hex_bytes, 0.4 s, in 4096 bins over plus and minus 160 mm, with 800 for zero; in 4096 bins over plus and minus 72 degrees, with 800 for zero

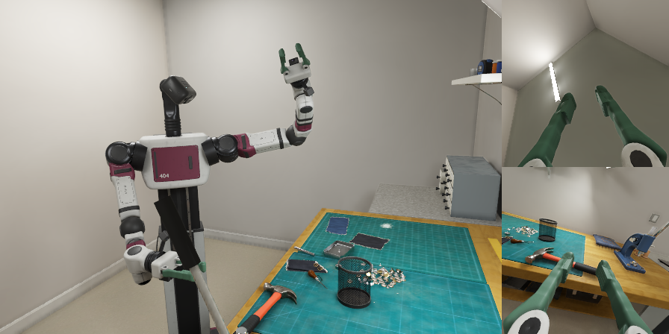R -171 476 886, 91 1 -41, -41 0 -91, 39. L 124 -118 1093, -27 -52 -81, 95 -26 -16, 34. Camera 600, -1 21 98, 100 4 0

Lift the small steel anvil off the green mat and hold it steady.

8008008008008008009D4A51CBA6F35DD7F85C9A8D
